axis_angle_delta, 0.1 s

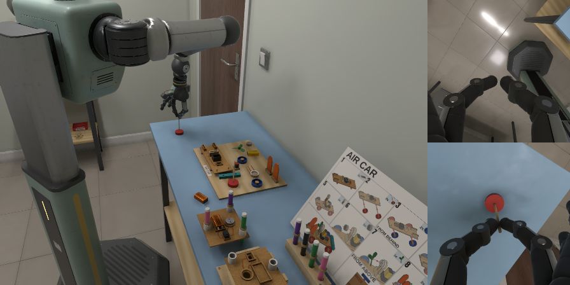R 472 -26 102, 0 10 -99, 8 99 10, 1, tips 0 -10 145, 23 88 140, 0 9 147, -23 88 140. L 375 414 397, 0 0 -100, 0 -100 0, 3, tips 0 11 145, 23 -101 131, 0 -9 146, -23 -101 131. Base. Camera -479 -930 743, 69 51 -52, 60 -80 2

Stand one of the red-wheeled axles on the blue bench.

right position: 0.0 0.0 -0.2; gripper: 0.2; thumb: 0.0 0.0 0.0; index: 0.0 0.0 0.0; middle: 0.0 0.1 -0.1; ring: 0.0 0.0 0.0
left position: 0.0 0.0 0.0; rotation: 1.00 0.08 0.04 0.1; gripper: 0.3; thumb: 0.0 0.0 0.0; index: 0.0 -0.2 -0.2; middle: 0.0 0.0 0.0; ring: 0.0 -0.2 -0.2
base: 0.0 0.0 0.0
